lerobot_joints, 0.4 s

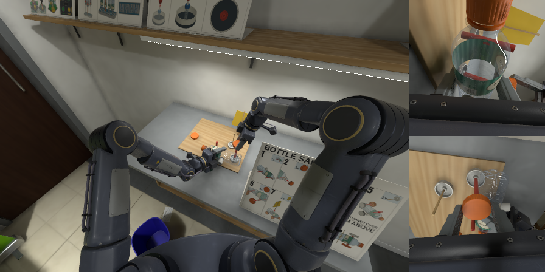R joints -4 25 -11 93 -2 57 107, 502 -230 140, 9 23 -97, -93 37 0, 47. L joints -11 64 11 105 139 44 86, 508 -161 61, 47 -85 -24, 23 -14 96, 57. Torso joints 512. Base. Camera 53 -11 677, 69 -9 -72, -12 -99 0
{"right_j1.pos": -4.5, "right_j2.pos": 25.1, "right_j3.pos": -10.6, "right_j4.pos": 92.6, "right_j5.pos": -1.9, "right_j6.pos": 56.5, "right_j7.pos": 107.0, "right_grip.pos": 42, "left_j1.pos": -11.4, "left_j2.pos": 63.6, "left_j3.pos": 11.2, "left_j4.pos": 105.4, "left_j5.pos": 139.1, "left_j6.pos": 43.9, "left_j7.pos": 86.2, "left_grip.pos": 52, "t1.pos": 511.8, "forward.pos": 0.0, "left.pos": 0.0, "turn_left.pos": 0.0}

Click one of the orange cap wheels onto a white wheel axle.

{"right_j1.pos": -4.4, "right_j2.pos": 25.3, "right_j3.pos": -10.6, "right_j4.pos": 92.8, "right_j5.pos": -1.9, "right_j6.pos": 56.1, "right_j7.pos": 106.9, "right_grip.pos": 33, "left_j1.pos": -11.4, "left_j2.pos": 63.6, "left_j3.pos": 11.2, "left_j4.pos": 105.5, "left_j5.pos": 139.1, "left_j6.pos": 43.9, "left_j7.pos": 86.1, "left_grip.pos": 43, "t1.pos": 511.8, "forward.pos": 0.1, "left.pos": 0.0, "turn_left.pos": 0.0}
